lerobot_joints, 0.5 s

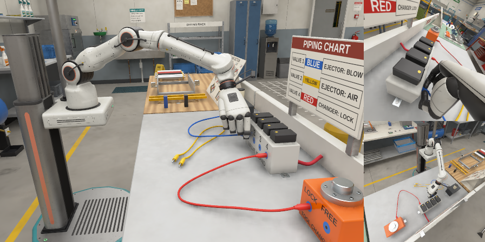R joints 25 59 52 -51 62 73, 773 -423 41, 19 7 -98, -6 -99 -8, 0, tips 22 53 154, 26 81 156, 9 64 89, -14 60 79, -31 59 72. Torso joints 533. Base. Camera 457 -1367 460, 7 94 -34, 100 -9 -3
{"j1.pos": 25.1, "j2.pos": 58.7, "j3.pos": 52.0, "j4.pos": -50.5, "j5.pos": 61.7, "j6.pos": 72.6, "grip.pos": 0, "thumb_x.pos": 22.5, "thumb_y.pos": 53.5, "thumb_z.pos": 153.6, "index_x.pos": 25.8, "index_y.pos": 80.7, "index_z.pos": 156.3, "middle_x.pos": 9.0, "middle_y.pos": 64.4, "middle_z.pos": 89.0, "ring_x.pos": -14.1, "ring_y.pos": 60.0, "ring_z.pos": 79.4, "little_x.pos": -30.9, "little_y.pos": 59.1, "little_z.pos": 72.0, "t1.pos": 532.9, "forward.pos": 0.0, "left.pos": 0.0, "turn_left.pos": 0.0}

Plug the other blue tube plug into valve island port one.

{"j1.pos": 25.0, "j2.pos": 59.1, "j3.pos": 51.3, "j4.pos": -50.5, "j5.pos": 61.6, "j6.pos": 71.8, "grip.pos": 0, "thumb_x.pos": 28.5, "thumb_y.pos": 75.8, "thumb_z.pos": 140.5, "index_x.pos": 31.4, "index_y.pos": 56.2, "index_z.pos": 141.7, "middle_x.pos": 9.0, "middle_y.pos": 64.4, "middle_z.pos": 88.9, "ring_x.pos": -14.3, "ring_y.pos": 60.4, "ring_z.pos": 79.0, "little_x.pos": -30.2, "little_y.pos": 59.1, "little_z.pos": 72.0, "t1.pos": 532.9, "forward.pos": 0.2, "left.pos": 0.1, "turn_left.pos": 0.1}
